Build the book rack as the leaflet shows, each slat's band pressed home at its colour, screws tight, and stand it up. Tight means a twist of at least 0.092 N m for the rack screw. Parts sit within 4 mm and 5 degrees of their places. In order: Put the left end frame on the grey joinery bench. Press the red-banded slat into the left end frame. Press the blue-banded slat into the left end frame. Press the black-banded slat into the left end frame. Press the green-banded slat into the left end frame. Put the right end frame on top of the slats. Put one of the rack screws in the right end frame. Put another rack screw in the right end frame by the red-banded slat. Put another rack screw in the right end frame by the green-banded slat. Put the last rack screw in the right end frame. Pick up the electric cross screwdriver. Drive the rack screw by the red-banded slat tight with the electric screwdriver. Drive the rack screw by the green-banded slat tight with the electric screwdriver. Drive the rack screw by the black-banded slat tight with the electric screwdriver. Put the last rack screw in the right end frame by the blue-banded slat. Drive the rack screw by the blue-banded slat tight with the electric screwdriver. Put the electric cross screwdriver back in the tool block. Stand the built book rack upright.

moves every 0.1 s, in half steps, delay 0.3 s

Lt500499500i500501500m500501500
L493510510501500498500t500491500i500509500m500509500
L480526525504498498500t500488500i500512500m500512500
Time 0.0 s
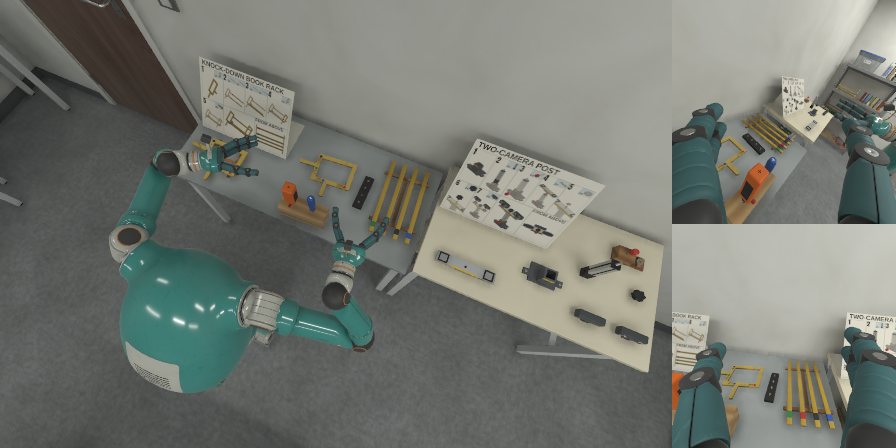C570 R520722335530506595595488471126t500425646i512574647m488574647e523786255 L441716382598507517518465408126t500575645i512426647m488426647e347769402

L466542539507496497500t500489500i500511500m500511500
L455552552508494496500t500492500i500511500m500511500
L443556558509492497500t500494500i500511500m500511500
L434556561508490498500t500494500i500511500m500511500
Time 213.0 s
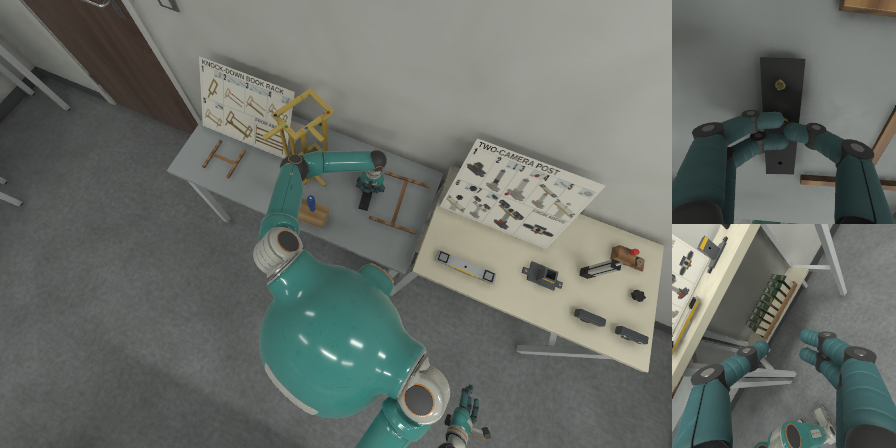C570 R615804210557558559525556421034t500474645i512525646m488525646e511747166 L537817402499600499596501471000t500509630i512491631m488497628e469739382

hold
hold
hold
hold
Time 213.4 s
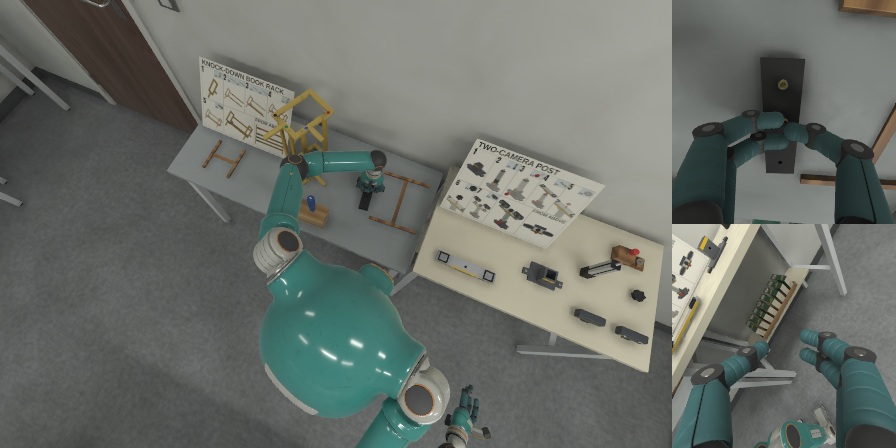C570 R615804210557558559525556421034t500474645i512525646m488525646e511747166 L537817402499600499596501471000t500509630i512491631m488498629e469739382

hold
hold
hold
hold
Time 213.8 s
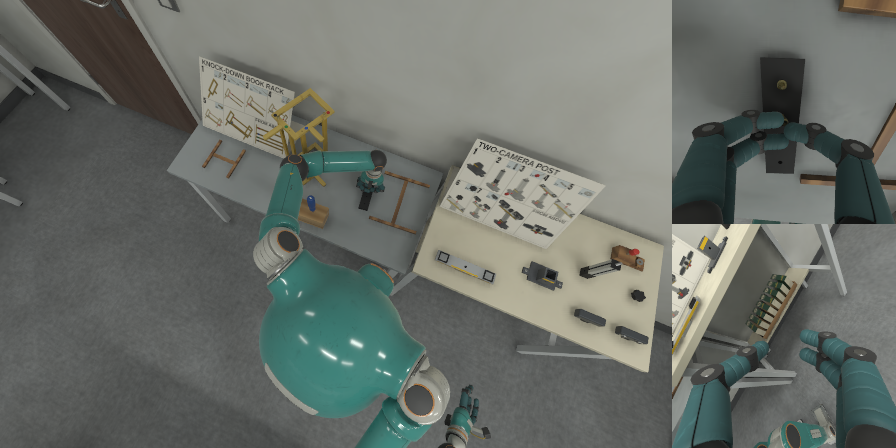C570 R615804210557558559525556421034t500474645i512525646m488525646e511747166 L537817402499600499596501471000t500509630i512491631m488498629e469739382

hold
hold
hold
hold
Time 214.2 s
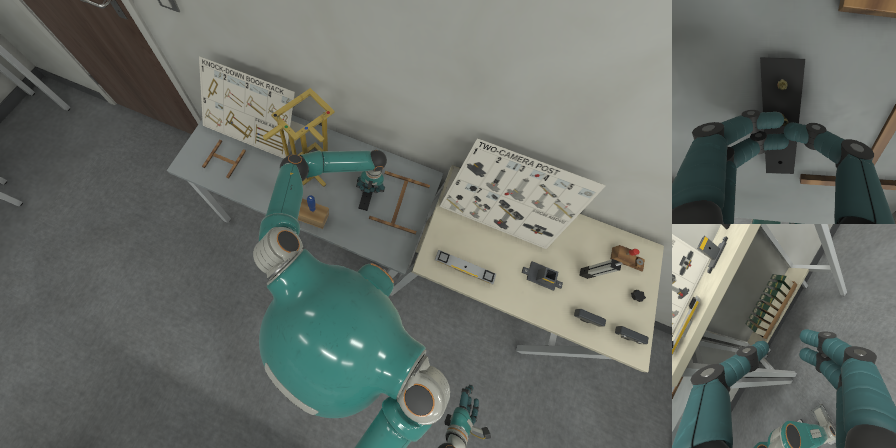C570 R615804210557558559525556421034t500474645i512525646m488525646e511747166 L537817402499600499596501471000t500509630i512491631m488498629e469739382

hold
hold
hold
hold
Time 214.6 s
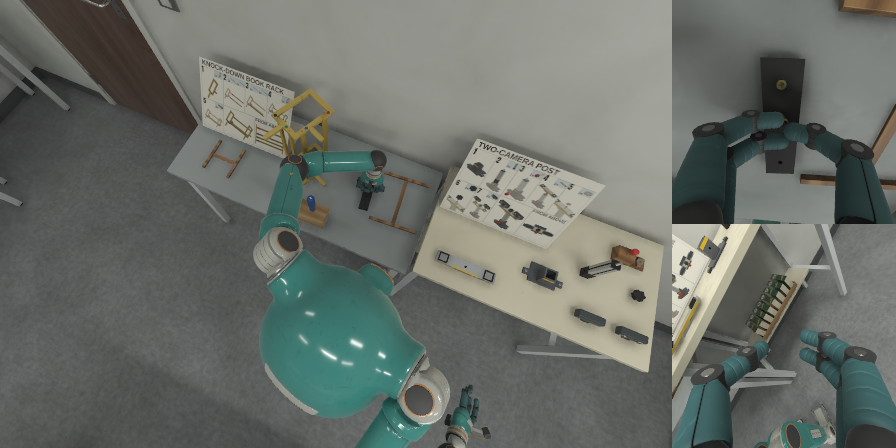C570 R615804210557558559525556421034t500474645i512525646m488525646e511747166 L537817402499600499596501471000t500509630i512491631m488498629e469739382

hold
hold
hold
hold
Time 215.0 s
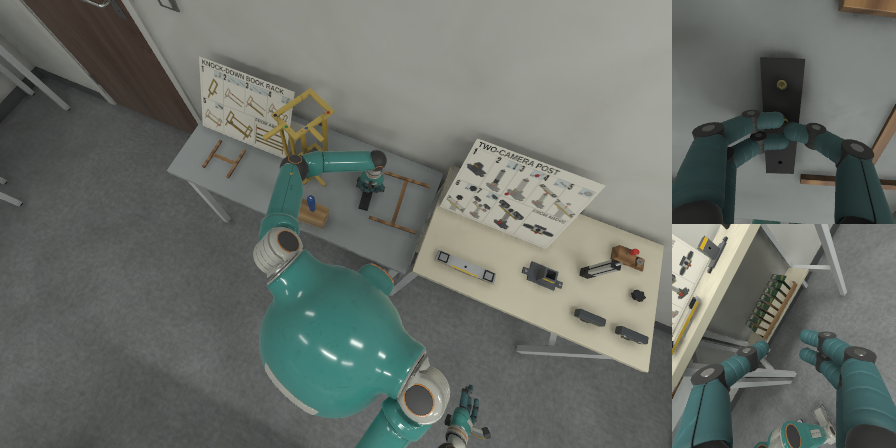C570 R615804210557558559525556421034t500474645i512525646m488525646e511747166 L537817402499600499596501471000t500509630i512491631m488498629e469739382

hold
hold
hold
hold
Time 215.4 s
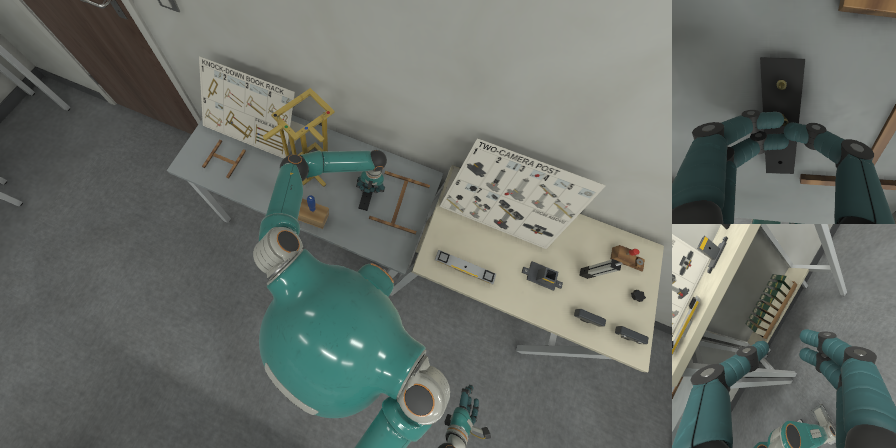C570 R615804210557558559525556421034t500474645i512525646m488525646e511747166 L537817402499600499596501471000t500509630i512491631m488498629e469739382

hold
hold
L500486500
L500470500
